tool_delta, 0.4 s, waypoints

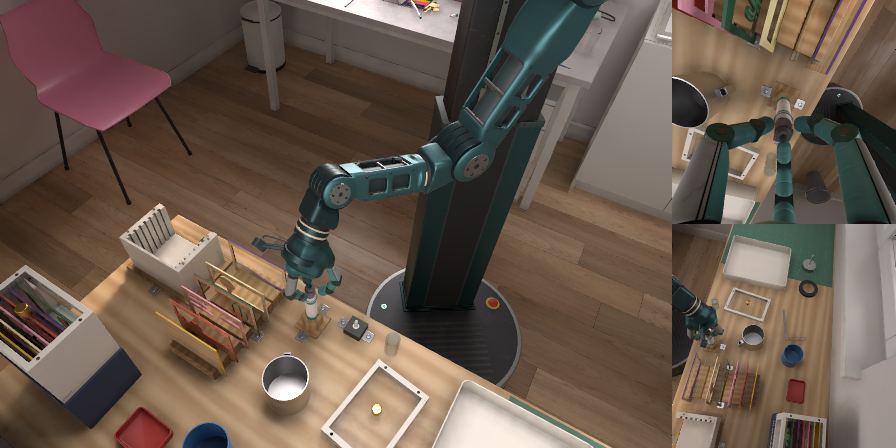R -54 819 539, 0 100 0, 65 0 76, 29, tips 0 -23 152, 20 11 152, -20 11 152. Base. Camera 959, 0 76 65, 100 0 0

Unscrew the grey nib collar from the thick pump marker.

R500499500500500521501t500500500i500500500m500500500 B500500500
